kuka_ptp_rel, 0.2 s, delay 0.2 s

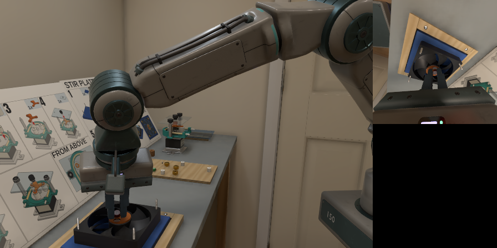R joints -28 47 -25 72 -3 64 91, 679 81 68, 6 -34 -94, 98 19 0, 10. Torso joints 405. Base. Camera 609 585 341, -10 -97 -22, -100 10 2

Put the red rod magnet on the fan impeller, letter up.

PTP_REL {A1 -0.13, A2 0.08, A3 0.01, A4 0.04, A5 0.01, A6 -0.05, A7 0.14}
GRIP(0.0)
